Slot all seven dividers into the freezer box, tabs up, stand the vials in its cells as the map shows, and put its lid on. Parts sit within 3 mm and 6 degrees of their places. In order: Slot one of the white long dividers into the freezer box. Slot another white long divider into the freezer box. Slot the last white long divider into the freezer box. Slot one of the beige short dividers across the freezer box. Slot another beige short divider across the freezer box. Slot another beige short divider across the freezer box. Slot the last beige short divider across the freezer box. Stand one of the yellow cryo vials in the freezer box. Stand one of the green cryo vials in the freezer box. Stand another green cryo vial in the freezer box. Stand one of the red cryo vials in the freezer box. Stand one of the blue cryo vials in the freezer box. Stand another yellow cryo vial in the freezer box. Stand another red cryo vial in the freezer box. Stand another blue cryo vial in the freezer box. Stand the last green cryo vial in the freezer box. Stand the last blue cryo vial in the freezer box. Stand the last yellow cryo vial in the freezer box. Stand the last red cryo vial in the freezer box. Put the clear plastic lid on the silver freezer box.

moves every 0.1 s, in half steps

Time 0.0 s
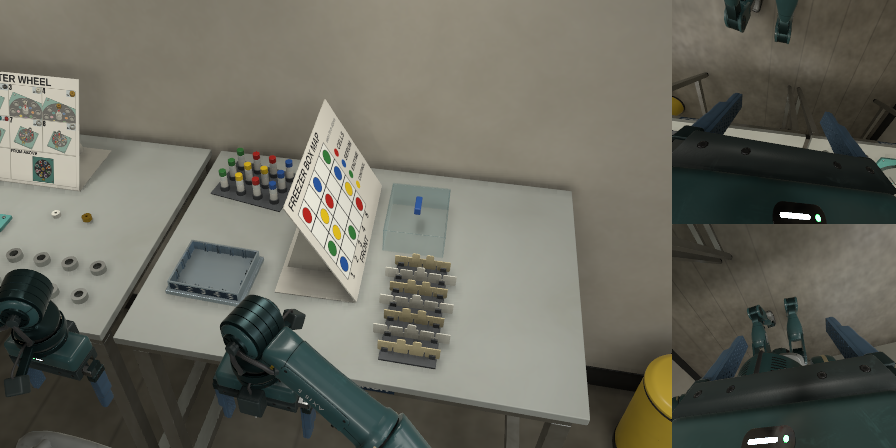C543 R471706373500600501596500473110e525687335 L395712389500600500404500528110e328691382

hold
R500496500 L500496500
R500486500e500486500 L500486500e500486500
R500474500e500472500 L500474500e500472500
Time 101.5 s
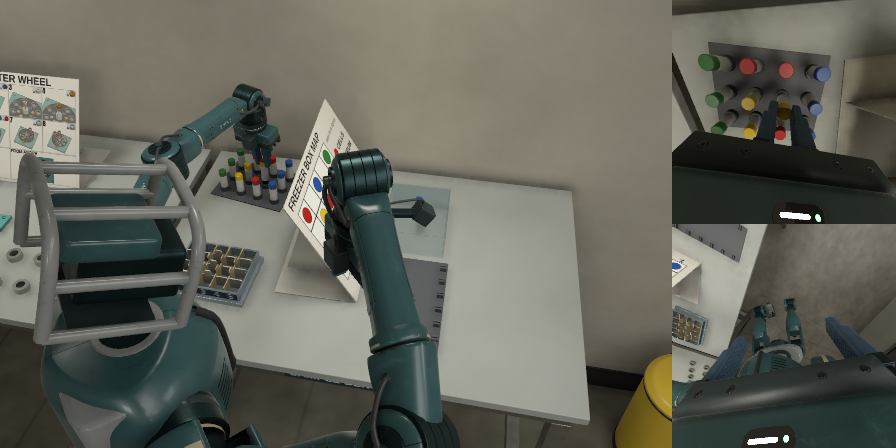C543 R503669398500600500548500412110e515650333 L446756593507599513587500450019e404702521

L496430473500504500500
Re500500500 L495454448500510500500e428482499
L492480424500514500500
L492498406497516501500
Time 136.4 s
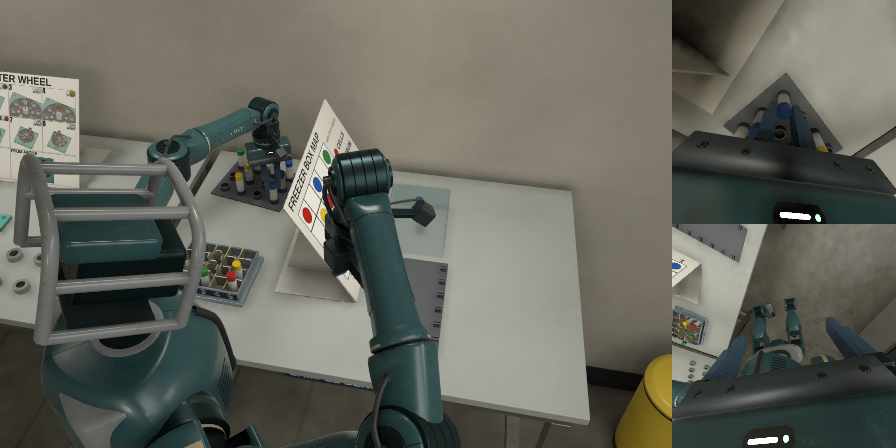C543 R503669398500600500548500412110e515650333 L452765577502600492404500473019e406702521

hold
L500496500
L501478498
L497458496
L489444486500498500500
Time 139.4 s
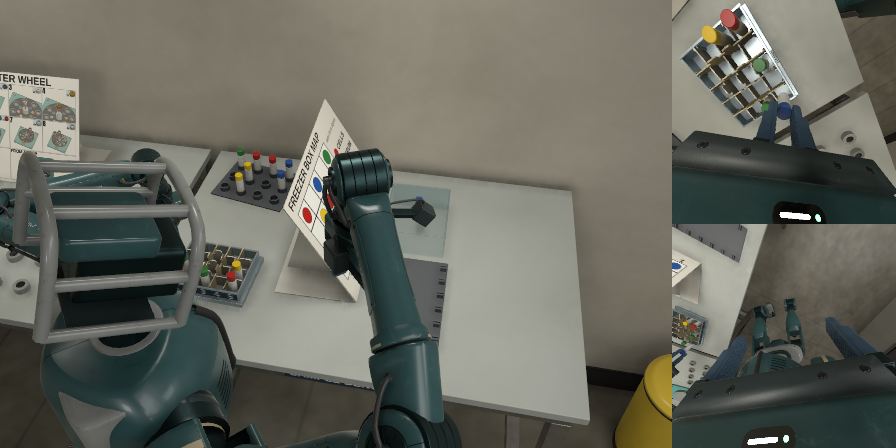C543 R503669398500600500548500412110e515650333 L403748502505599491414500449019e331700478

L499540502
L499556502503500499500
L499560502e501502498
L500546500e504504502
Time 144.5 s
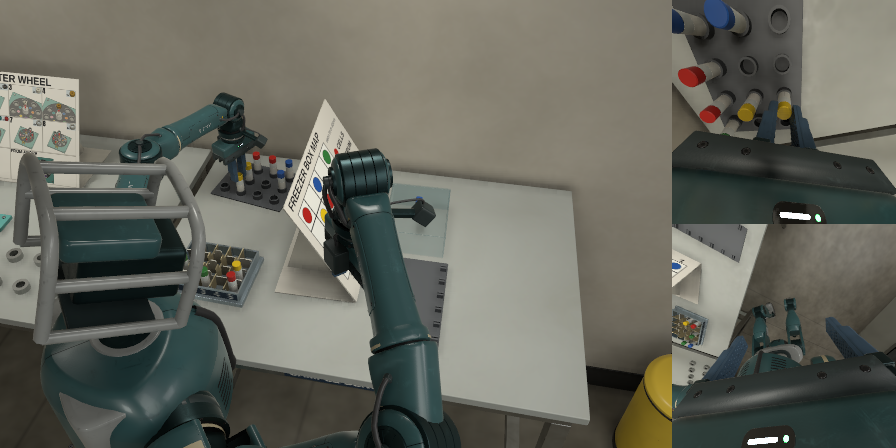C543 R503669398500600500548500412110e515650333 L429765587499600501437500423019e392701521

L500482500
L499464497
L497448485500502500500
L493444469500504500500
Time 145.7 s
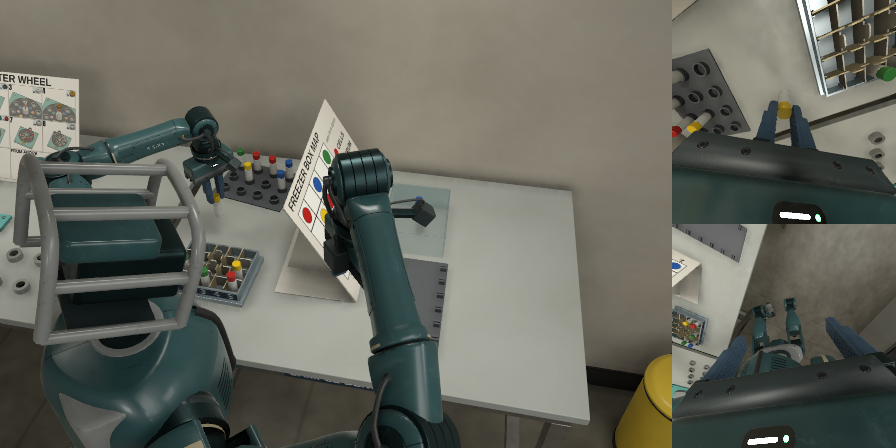C543 R503669398500600500548500412110e515650333 L421750545500600502423501436019e357699508

L480496395497512501500
L480494395498512499500
L480494395498514499500
L478494399497514501500
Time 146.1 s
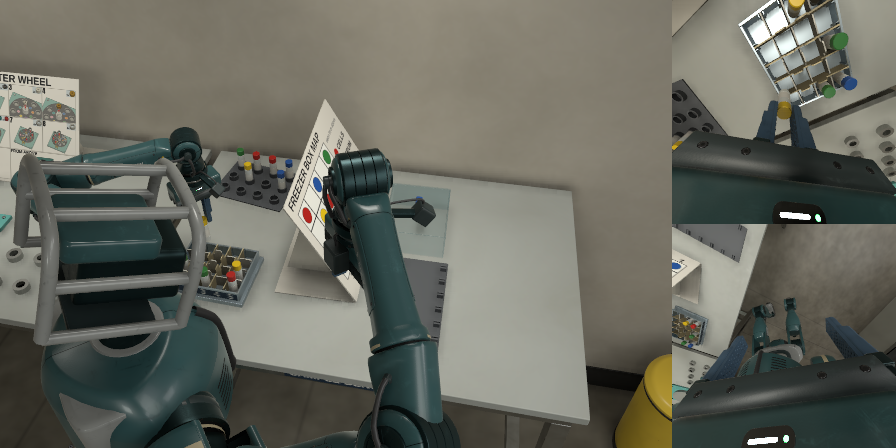C543 R503669398500600500548500412110e515650333 L416749523500600502418502443019e346700499

L481494411497512501500e468510466
L486496427497510501500
L492498451
L495500470498504499500
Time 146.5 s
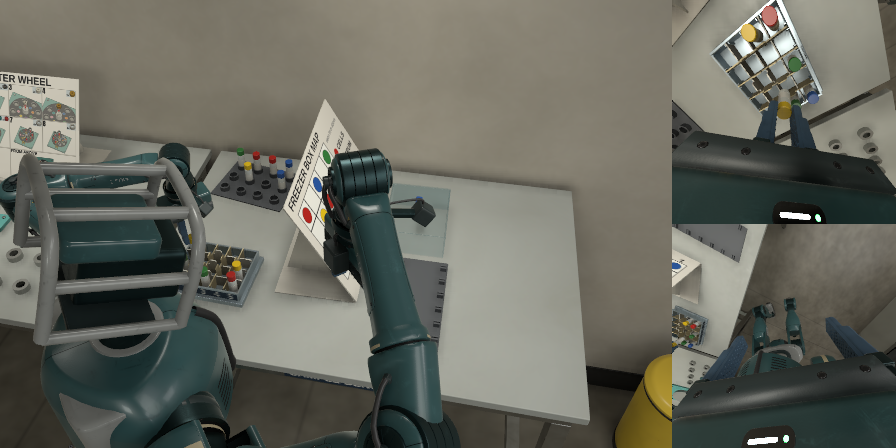C543 R503669398500600500548500412110e515650333 L413748509500600501414501448019e340701493

L498500486498502499500
hold
hold
hold
hold
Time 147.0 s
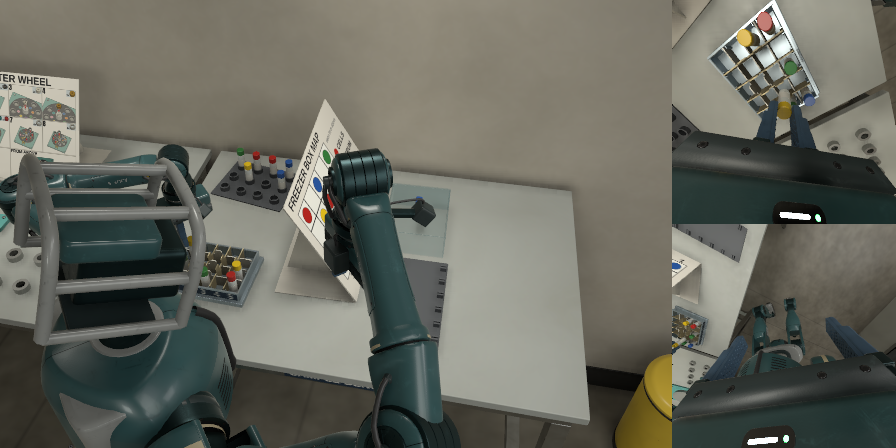C543 R503669398500600500548500412110e515650333 L413748508500600501414501449019e340701492

L499520502
L500542504
L498560504499500502500
L499562502e504502502
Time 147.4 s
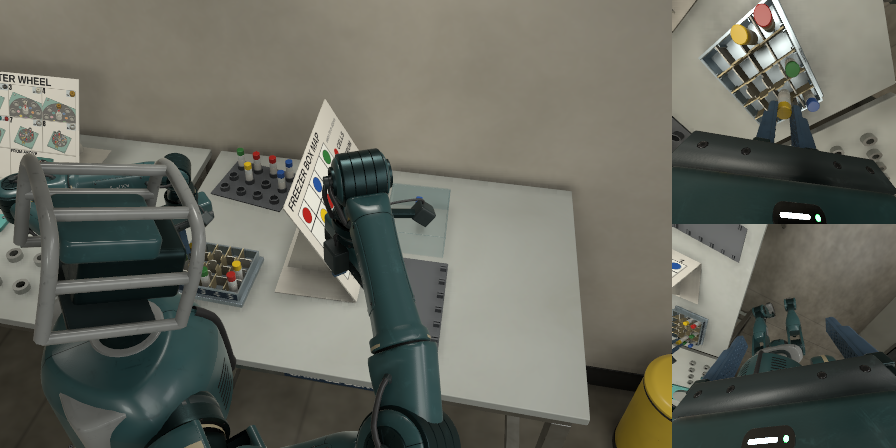C543 R503669398500600500548500412110e515650333 L413755509500600500414500449019e340700492

L500550500e501500503
L500530500
L500514500
L500502500500500500515
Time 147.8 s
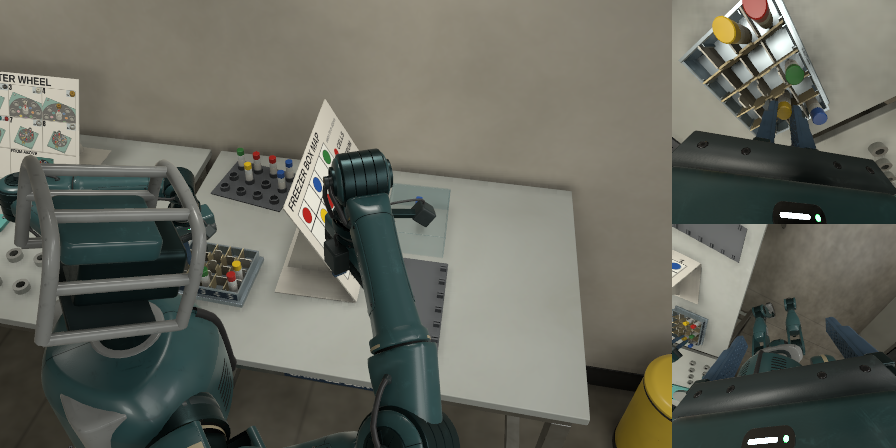C543 R503669398500600500548500412110e515650333 L413763509500600500414500449019e340700493

L500502500500500500508
hold
hold
hold
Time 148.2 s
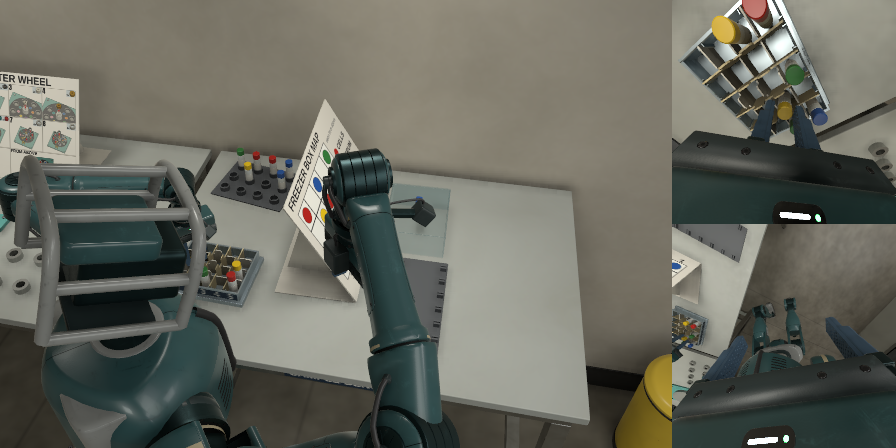C543 R503669398500600500548500412110e515650333 L413763509500600500414500449027e340700493

hold
L500482500
L500462500
L501448498
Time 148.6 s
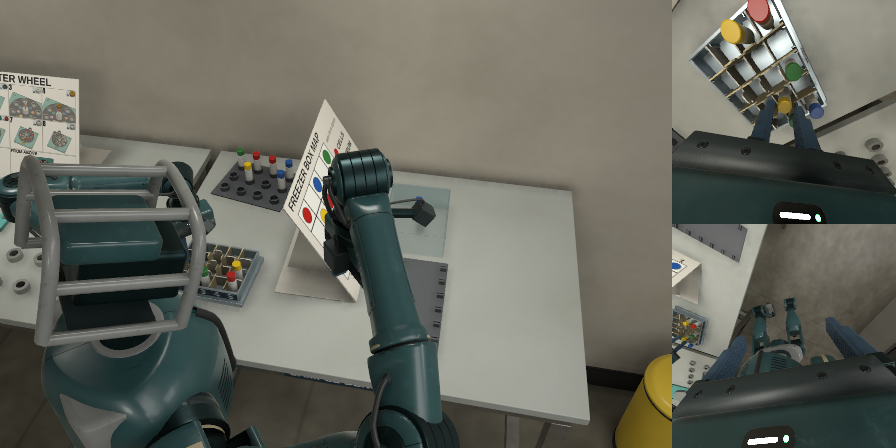C543 R503669398500600500548500412110e515650333 L413758509500600500414500449027e340700492

L501448498e498508499
L500458500e504512502
L500472500e499506502
L500488500
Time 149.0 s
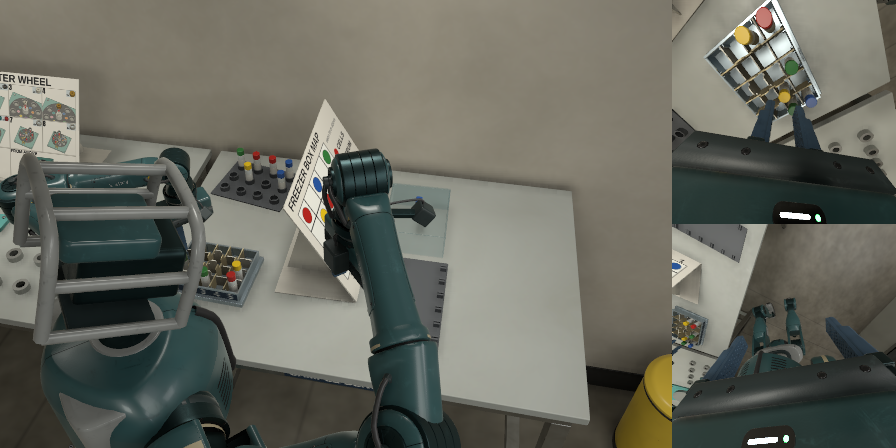C543 R503669398500600500548500412110e515650333 L413750509500600500414500449027e340701492

hold
hold
hold
B501500500
B510501500
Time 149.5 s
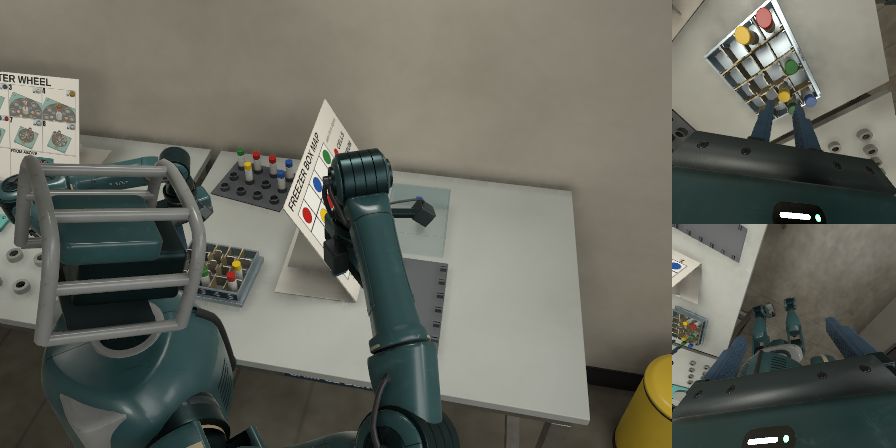C543 R503669398501600500548500412110e515650333 L413750509500600500414500449027e340701493

B525502500
B538503500
B541504500
B534504500
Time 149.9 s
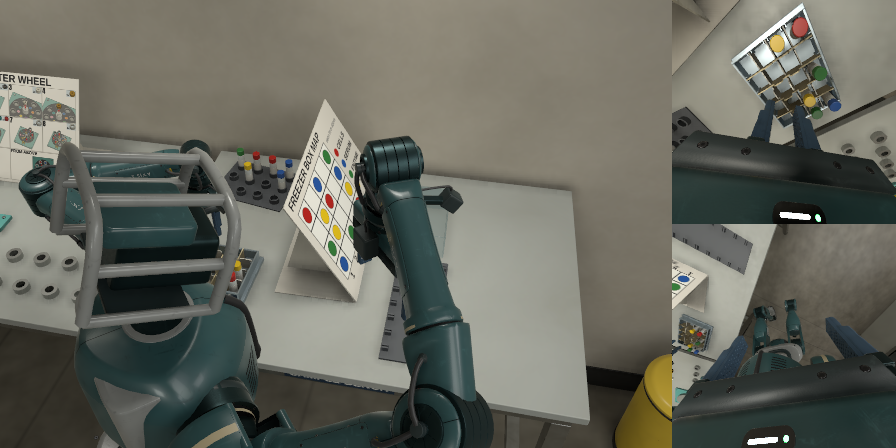C543 R515669406500600500548500412110e526650340 L425750516499600500414500449027e351701500

B518502500
hold
L497498496501500498500
hold
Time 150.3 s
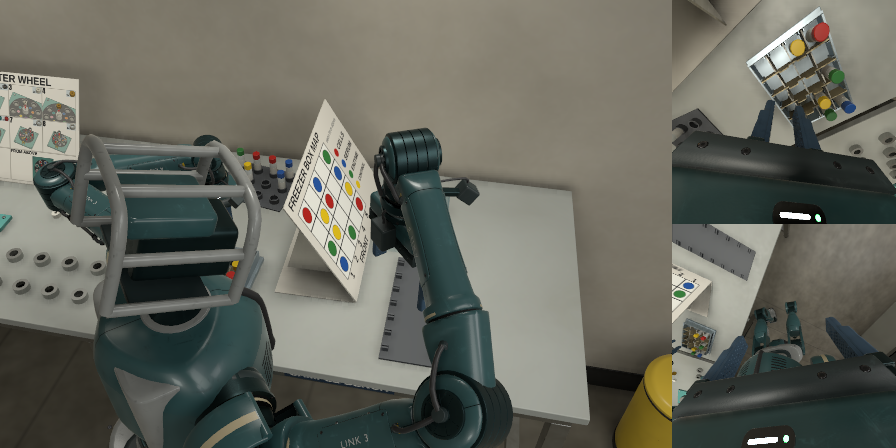C543 R518669408500600500548500412110e530650343 L428750518500600500414500449027e355701503

hold
hold
hold
L503500515498494499500
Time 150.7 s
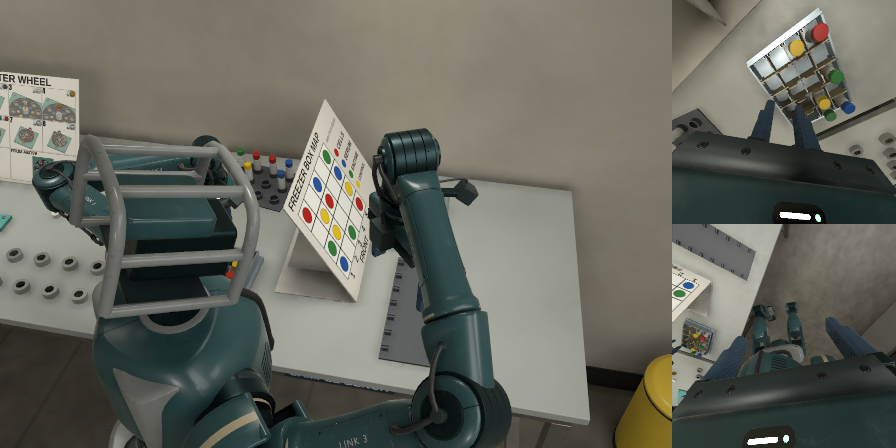C543 R518669408500600500548500412110e530650343 L428750518500600500414500449027e355701502

L509504534498484499505
L513506557496474498500
L519506573496468495500
L521506581496464495500
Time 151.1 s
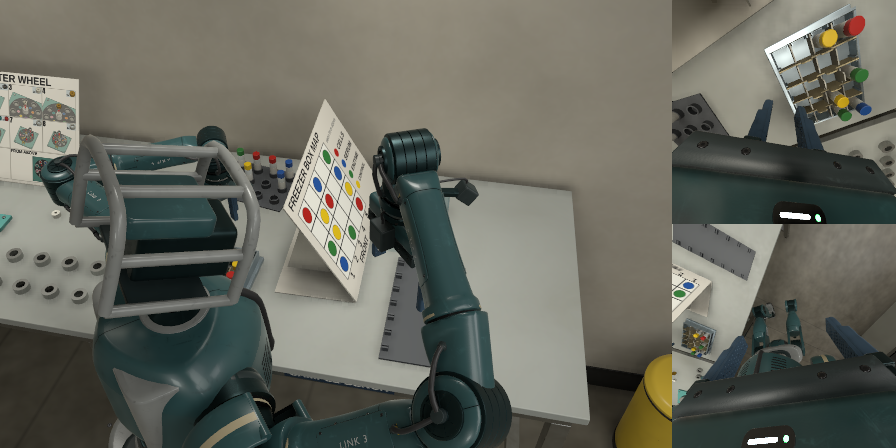C543 R518669408500600500548500412110e530650343 L431751529502600498424500435032e359700507

L522506584497462496500
L523506586498462495500
L522506588498462495500
L522508588498462495500
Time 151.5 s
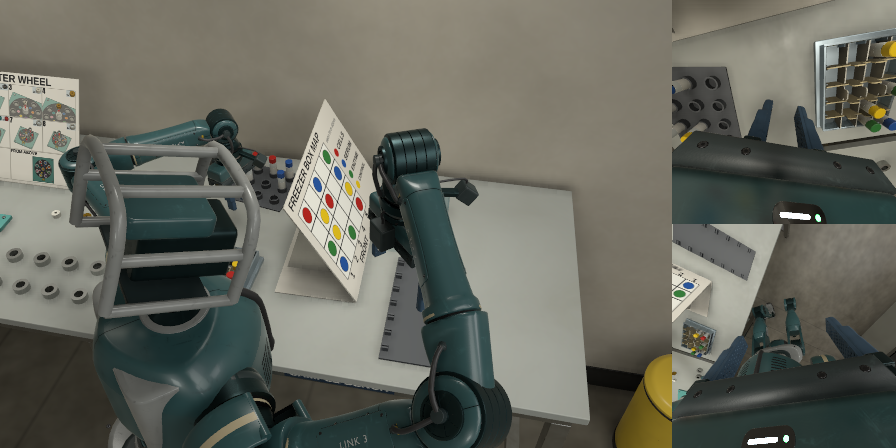C543 R518669408501600500548500412110e530650343 L436752548506600496445500417032e366699514

L523508586498462495500
L523506586499462493500
L522506588499462493505
L524506589499462493500
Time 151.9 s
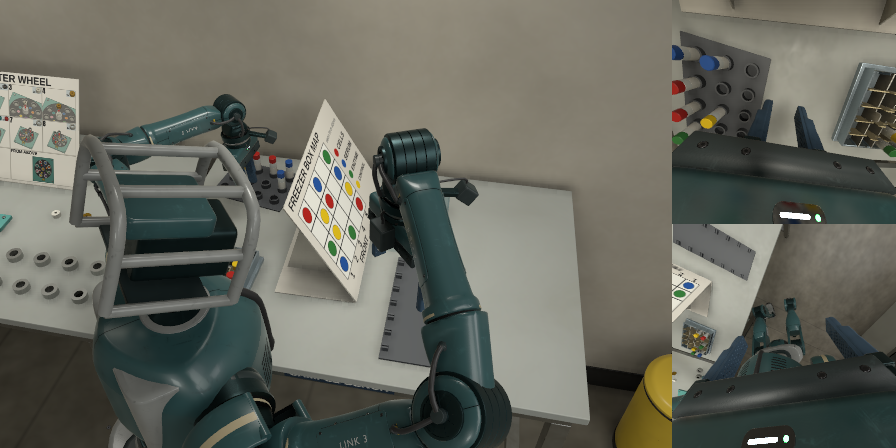C543 R518669408501600500548500412110e530650343 L440754566512599496470500405036e375699520

L525506587501462494500
L524506589501462494500
L522506588501462494500
L524506589504460493500
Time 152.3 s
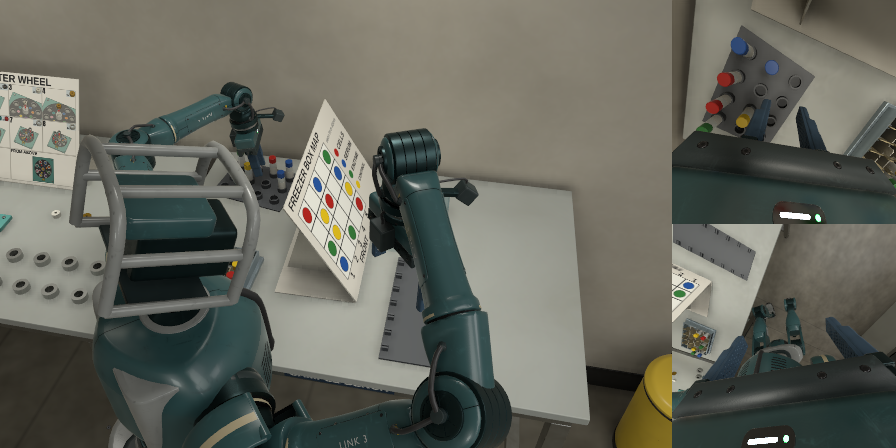C543 R518669408501600500548500412110e530650343 L445755585517599499497500400037e388699527

Re500500500 L522506588504462493500e578496523
L520504578503466495500
L517502567503472495500
L512504547502480496500
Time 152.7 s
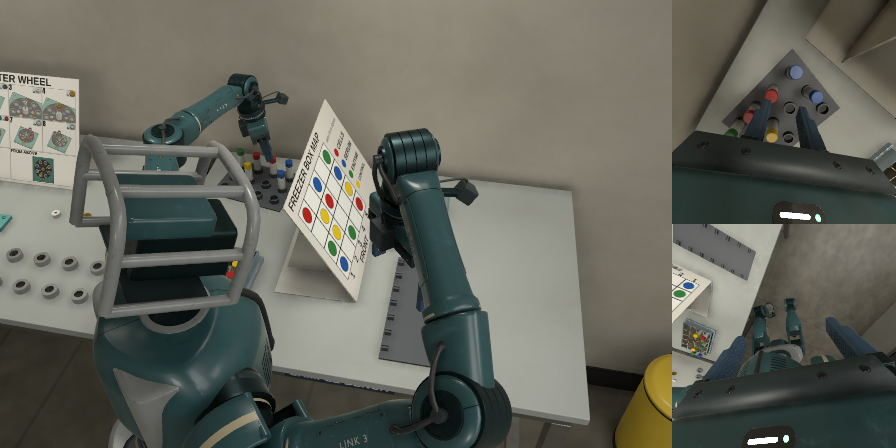C543 R518669408501600500548500412110e530650343 L449756601521598505522500402037e405698531

L509502530503488499500
L504500513
hold
hold
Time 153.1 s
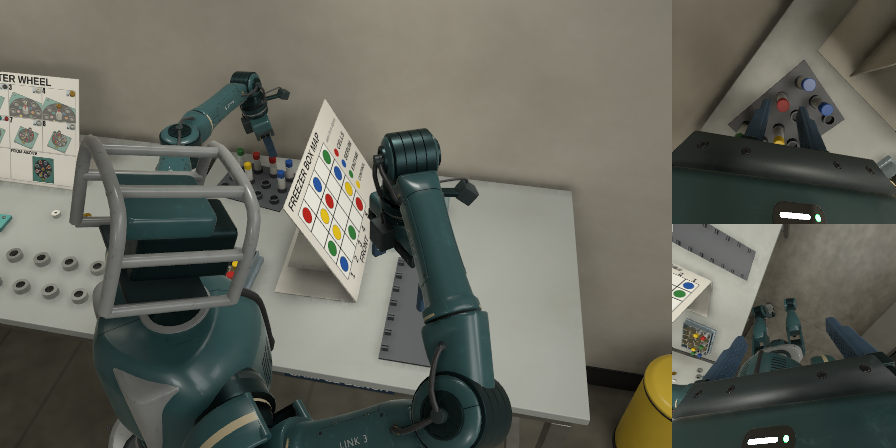C543 R518669408500600500548500412110e530650343 L450757605521598507527501404037e411699531

hold
hold
L500512500
L500524500
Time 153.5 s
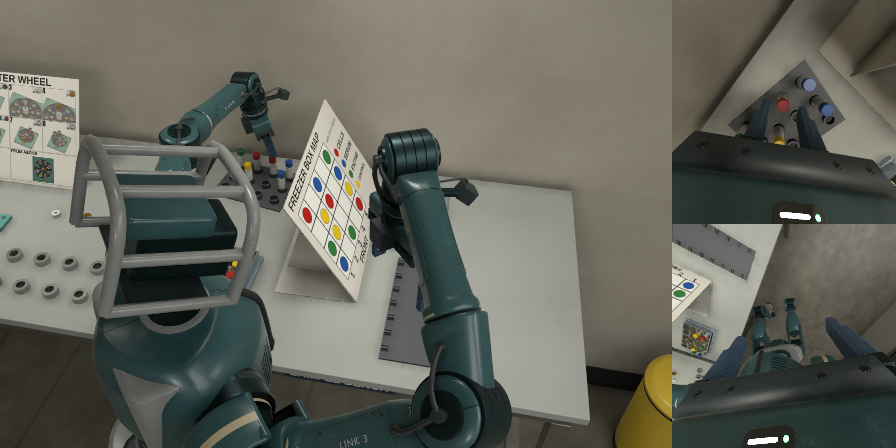C543 R518669408500600500548500412110e530650343 L450757605521598507527501404037e411699531

L501532503499500502500
L501532503
L500526500
L500516500
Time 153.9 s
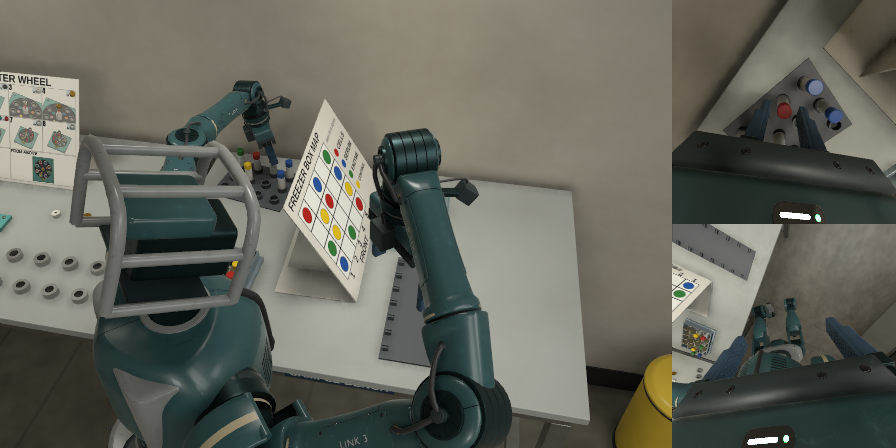C543 R518669408500600500548500412110e530650343 L450764605520598506527501404037e414702531

hold
L500502500
hold
L500500500500500500476
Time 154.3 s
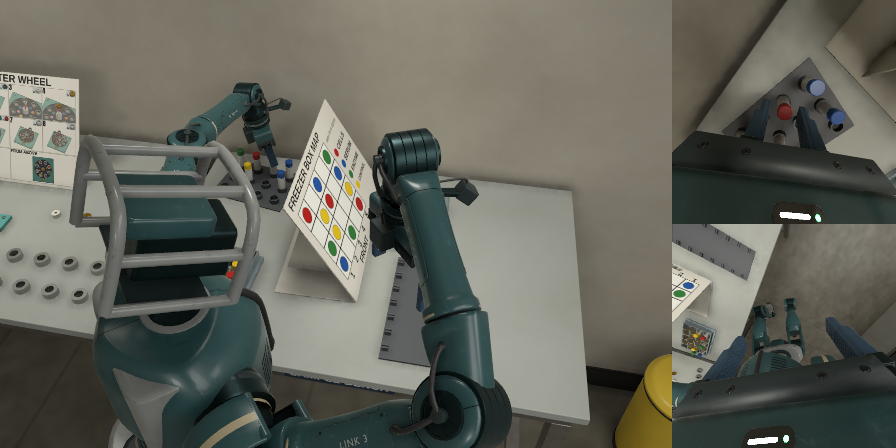C543 R518669408500600500548500412110e530650343 L450765605520598507527501404037e414702531

L500500500
hold
hold
hold
hold
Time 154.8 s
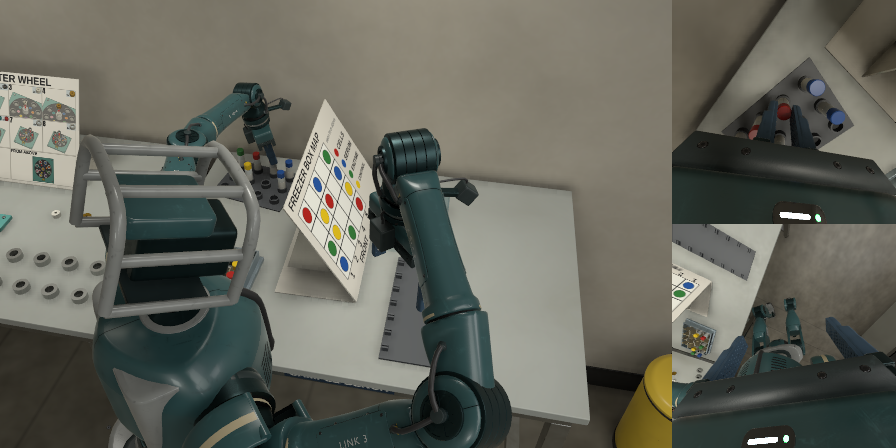C543 R518669408500600500548500412110e530650343 L450765605520598506527501404019e414702531

L500490500
L500470500
L497452492500504500500
L492442476498510499500
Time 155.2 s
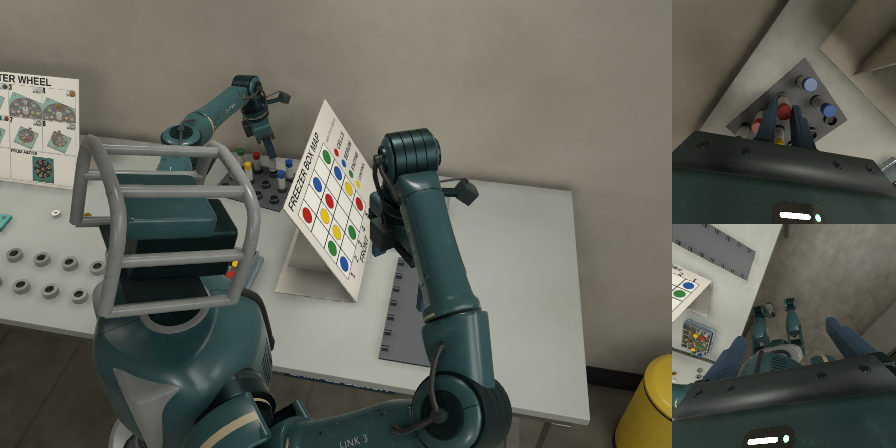C543 R518669408500600500548500412110e530650343 L450758604520598506525501403019e412700531

L485452454498518499500
L480472434498526499500
L478490416500534500500
L475494408498538499500
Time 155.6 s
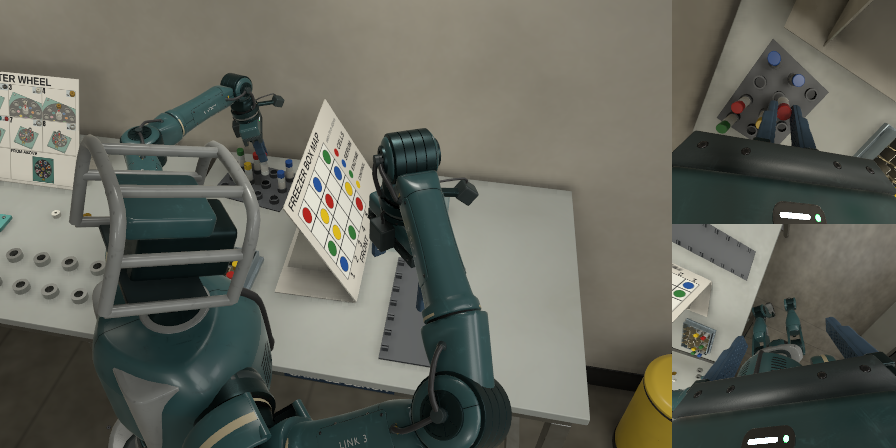C543 R518669408500600500548500412110e530650343 L446752589521598503505502400019e392698528

L474496407498538499500
L475496406498540499500
L473496405498540499500
L473496405496540498500
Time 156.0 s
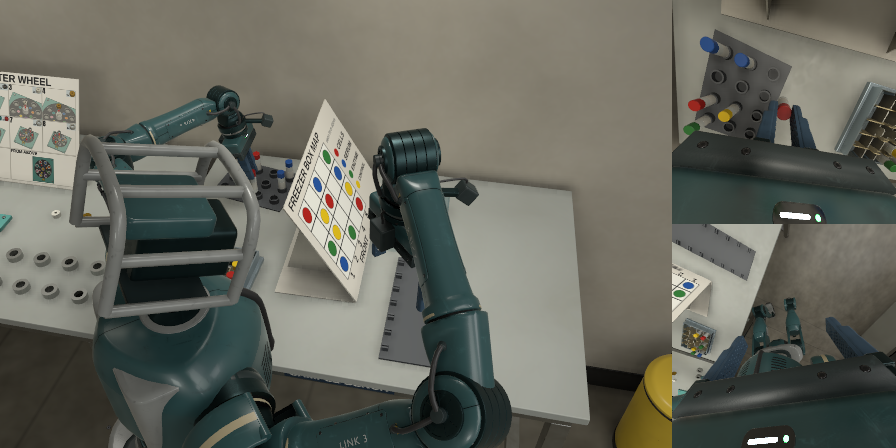C543 R518669408500600500548500412110e530650343 L440751570521598497477502403019e376699521

L474496407496540498500e448512462
L473496405497540501500
L474496407498538499500
L472496407498538499500
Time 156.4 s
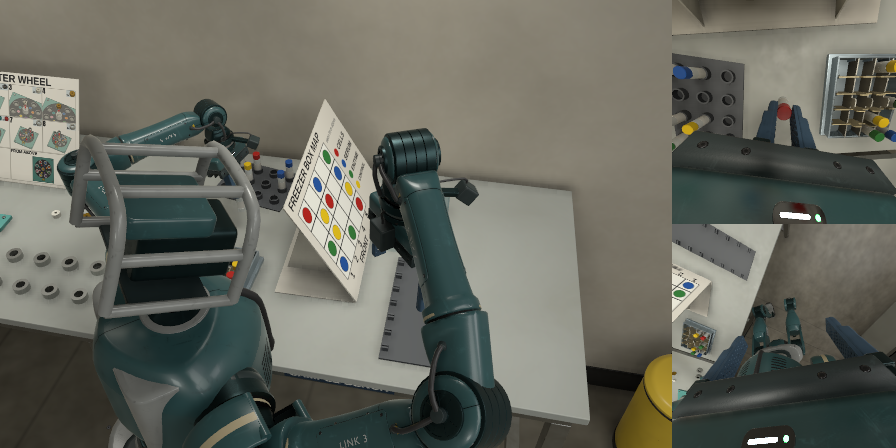C543 R518669408500600500548500412110e530650343 L434750550520598490451501413019e364701512

L472496407497540501500
L474494407497540501500e460508459
L474494407498540499500e467510460
L472496407498538499500e465512455
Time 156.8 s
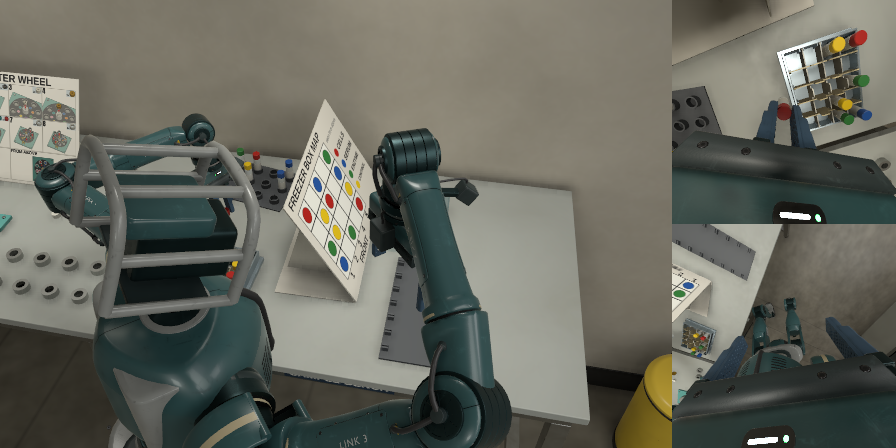C543 R518669408500600500548500412110e530650343 L429749530516598485428501430019e355703503

L474496412497536501500e468510458
L479496424497532501500
L483498442497526501500
L490496463498516499500
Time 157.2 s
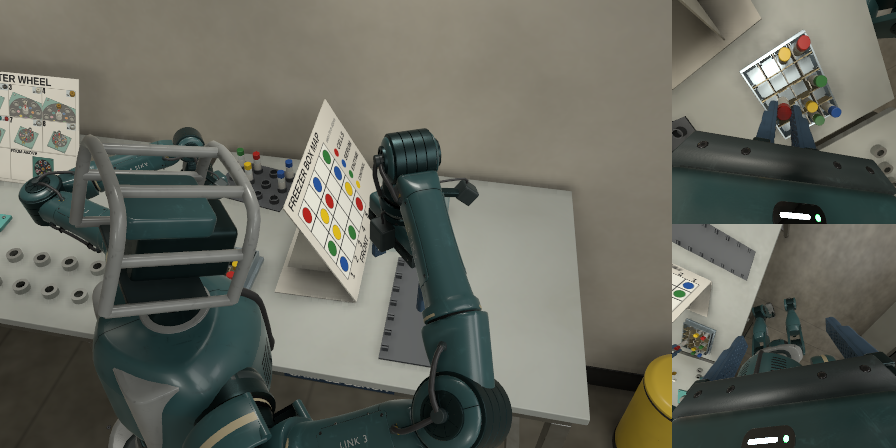C543 R518669408500600500548500412110e530650343 L424748515512598482415500447019e350704495

L494498481498508499500
L497500494
hold
hold
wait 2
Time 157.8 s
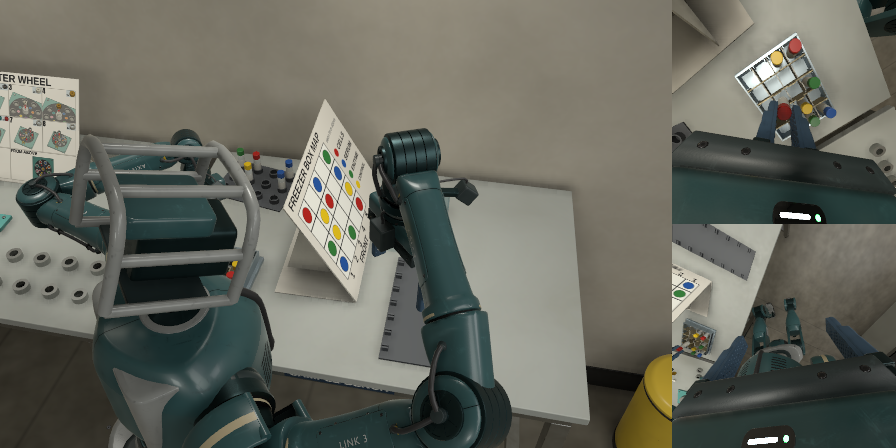C543 R518669408500600500548500412110e530650343 L424748514512597481414500449019e349704494

L500520500503500499500
L497542501504500500500
L498558499504500500500e494504490
L498562499e498504495
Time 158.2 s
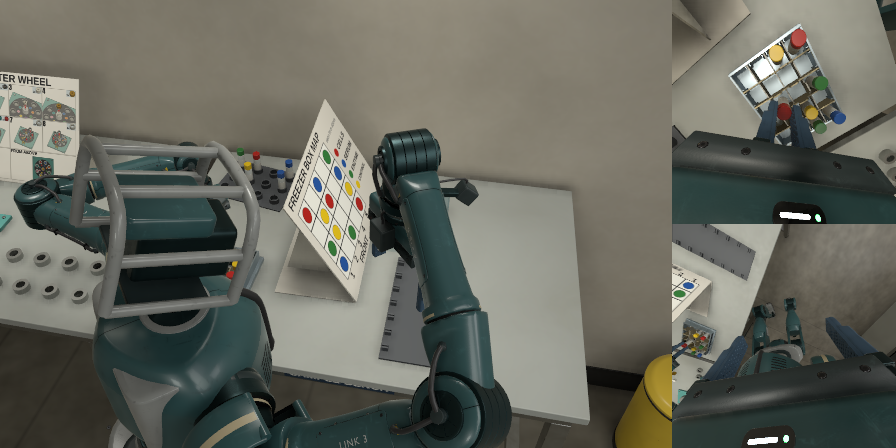C543 R518669408500600500548500412110e530650343 L423757514512598483414502449019e348704493

L500550500e499504497
L499530502
L499514502
L500504500500500500514
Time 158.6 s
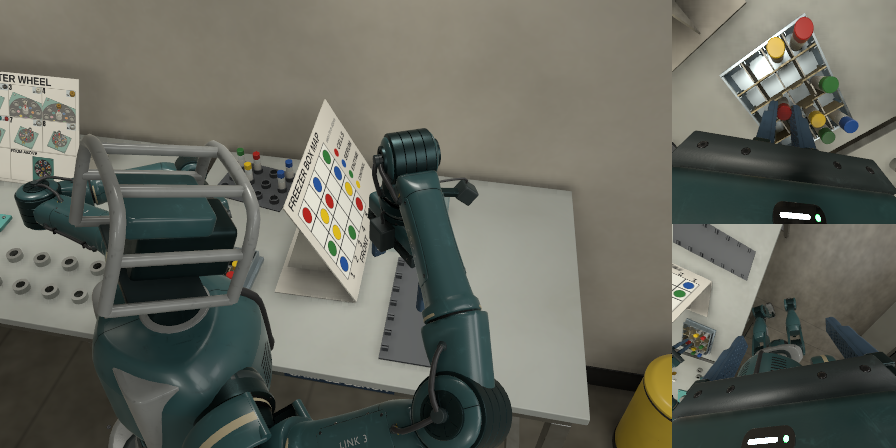C543 R518669408500600500548500412110e530650343 L423762514512598483414502449019e348704492

L500502500500500500508
hold
hold
hold
hold
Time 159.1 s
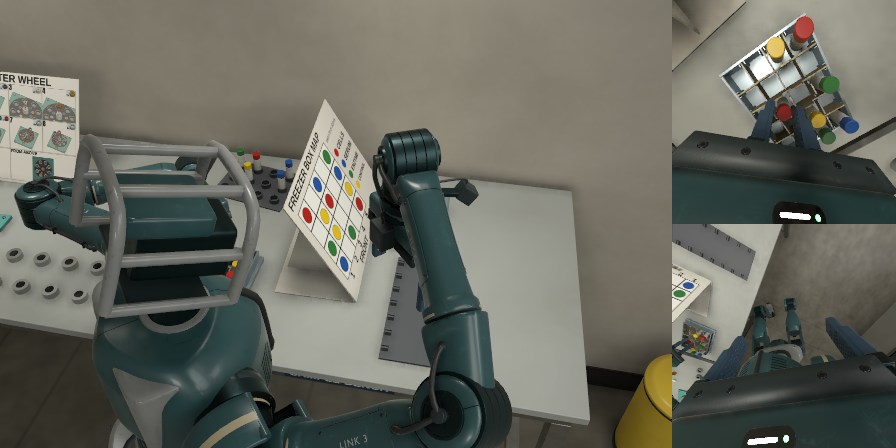C543 R518669408500600500548500412110e530650343 L423763514512598483414502449027e348704492

L500478500
L502458501
L504448509500496500500
L510452521500488500504
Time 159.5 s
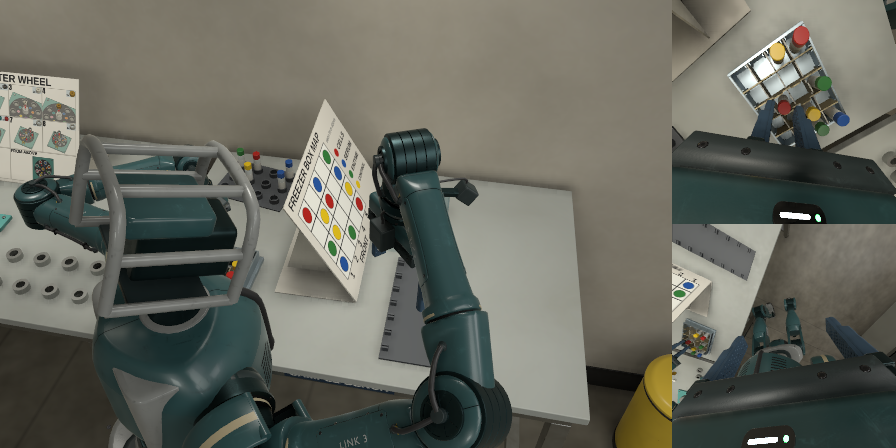C543 R518669408500600500548500412110e530650343 L424756515512598484415502448027e348704493

L518470539500478500500
L526492554501472503500e526500541
L530502568501466503500e531498545
L533504571502462501500e531498541
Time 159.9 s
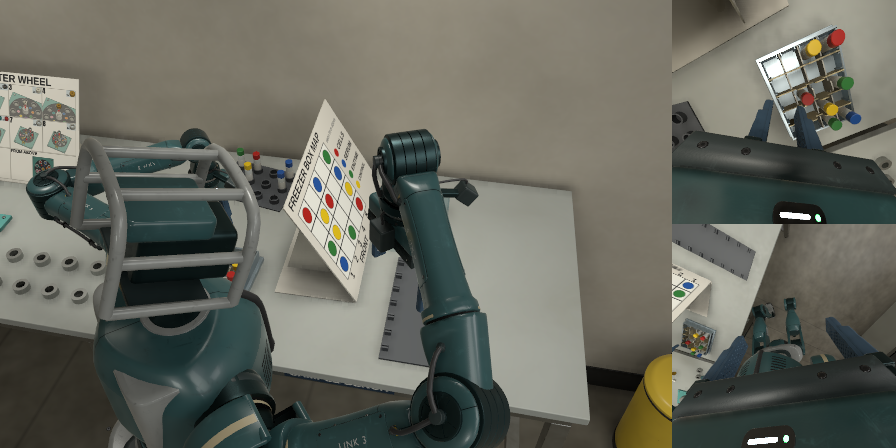C543 R518669408500600500548500412110e529651343 L429752525514598486426501432031e353704500

L534504574502462501500e534494543
L534506574502462501500
L532506573502462501500
L532504573502462501500
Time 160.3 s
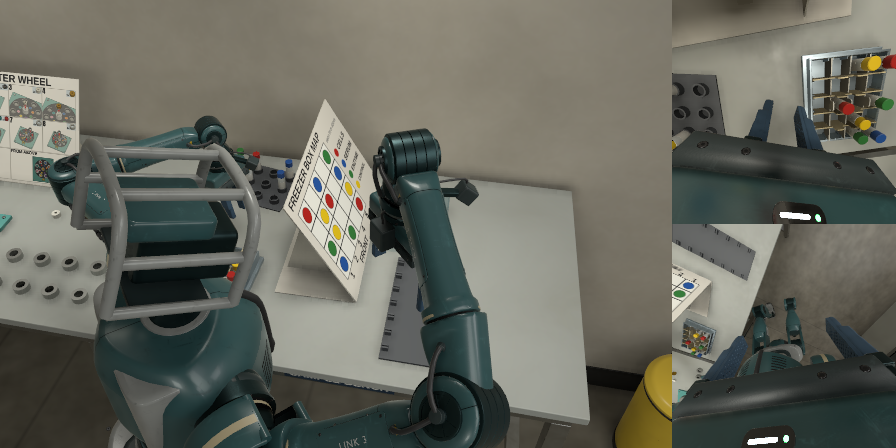C543 R518669408500600500548500412110e529651343 L436753541517598491448501415031e361702509

L531504575501460503500
L532504573501462503504
L532504573504462502500
L532506573504462502500
